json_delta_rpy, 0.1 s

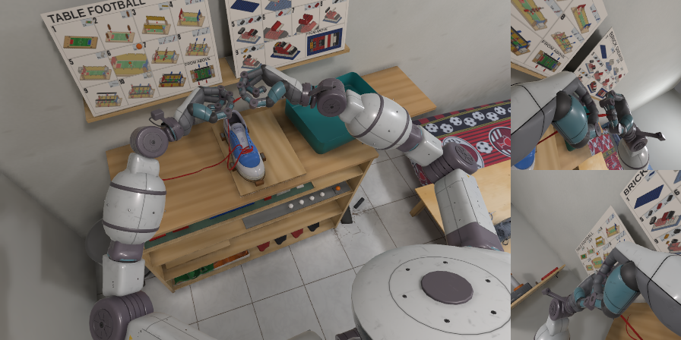R 779 74 1210, -14 98 -14, 95 17 28, 0, tips 25 49 133, 28 65 136, 9 56 79. L 786 90 1185, -30 -95 -8, -95 30 1, 0, tips 23 -50 133, 28 -64 136, 9 -56 79. Base. Camera 176 271 1826, 51 -20 -84, -37 -93 0

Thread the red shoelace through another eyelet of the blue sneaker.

{}
